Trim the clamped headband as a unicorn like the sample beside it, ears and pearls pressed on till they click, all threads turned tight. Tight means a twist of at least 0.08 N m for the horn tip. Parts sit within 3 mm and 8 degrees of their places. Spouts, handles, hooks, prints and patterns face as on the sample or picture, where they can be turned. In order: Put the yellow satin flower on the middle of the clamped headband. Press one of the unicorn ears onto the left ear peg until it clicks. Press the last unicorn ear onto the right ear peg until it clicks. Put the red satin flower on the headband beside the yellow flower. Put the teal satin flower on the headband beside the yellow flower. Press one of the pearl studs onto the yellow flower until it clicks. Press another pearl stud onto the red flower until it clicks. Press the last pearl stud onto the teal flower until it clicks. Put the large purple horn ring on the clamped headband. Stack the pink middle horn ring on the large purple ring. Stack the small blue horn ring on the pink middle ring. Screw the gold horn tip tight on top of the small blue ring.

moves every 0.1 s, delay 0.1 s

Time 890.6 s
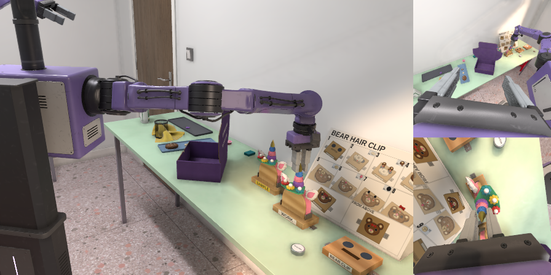C519 R577613498500600501408500461021e501546465 L364498599588547503495515401094e261520554

R500500499500428500500
R500500499500428500500
R500500500500428500500
R500500500500428500500
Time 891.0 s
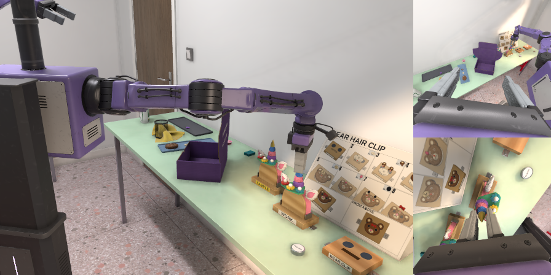C519 R577613498499600500465500406021e501545465 L364498599588547503495515401094e261520554

R500500499500428500500e499495501
R500500499500429500500
R500500499501429500500
R500500500501429500500
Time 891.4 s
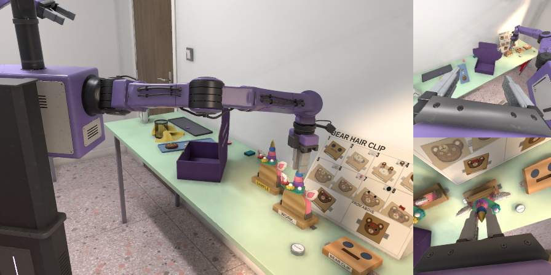C519 R577613498499600500543500410021e501544466 L364498599588547503495515401094e261520554

R501500500501428500500
R501500500500428500500
R501500500500428500500e500497502
R501499500500428500500
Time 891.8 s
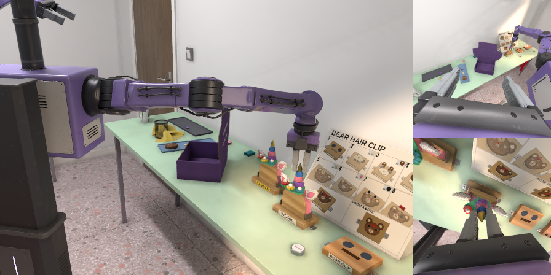C519 R577613498499600500595500469021e501544466 L364498599588547503495515401094e261520554

R501499500500428500500
R501499500500428500500
R500500500500429500500
R500500501500429500500e500497501
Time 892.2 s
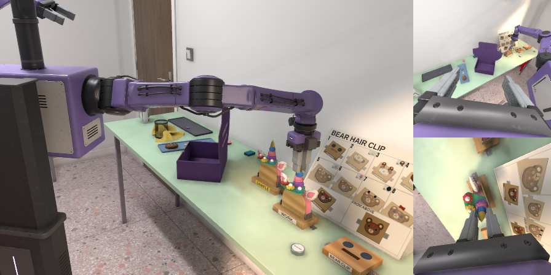C519 R577613498500600499588500548021e501543466 L364498599588547503495515401094e261520554

R500500501500433500494
R500500501500452500500
R500500500500479500500
R500500500500514500494
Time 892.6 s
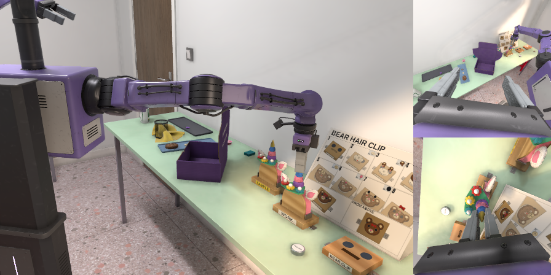C519 R577613498500600499542500591015e501542466 L364498599588547503495515401094e261520554

R500500500500543500500
R500500499500561500495
R500500499500569500500e500501500
R500500499500570500500
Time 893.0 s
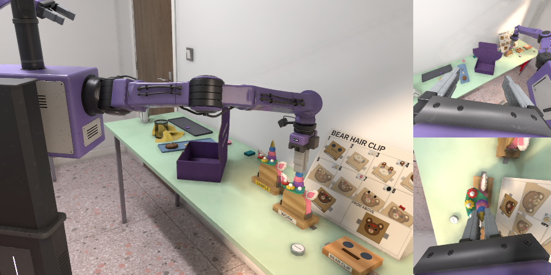C519 R577613498500600499574500567014e501543466 L364498599588547503495515401094e261520554

R500500500500571500500
R500500500500571500500e499499500
R500500500500571500500
R500500500500571500500
